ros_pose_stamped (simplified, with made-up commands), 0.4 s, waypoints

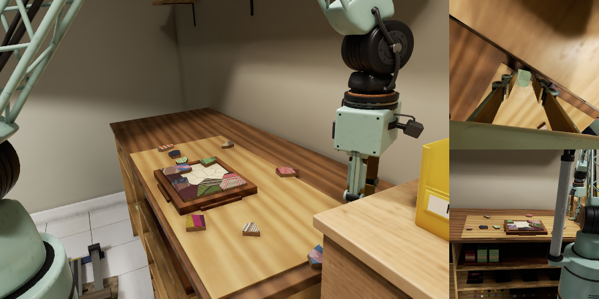R 698 -150 860, 0 1 -100, -90 -43 0, 51. Base. Camera 236 -559 1230, 37 87 -33, 91 -41 -7
pose: {position: {x: 0.6981, y: -0.1503, z: 0.8605}, orientation: {x: -0.845, y: 0.535, z: 0.004, w: 0.002}}
gripper: {position: 0.0514}
base: {forward: 0.0000, left: 0.0000, turn_left: 0.000}

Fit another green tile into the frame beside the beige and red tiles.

pose: {position: {x: 0.6985, y: -0.1512, z: 0.8422}, orientation: {x: -0.845, y: 0.534, z: 0.000, w: -0.001}}
base: {forward: 0.0000, left: -0.0001, turn_left: 0.000}
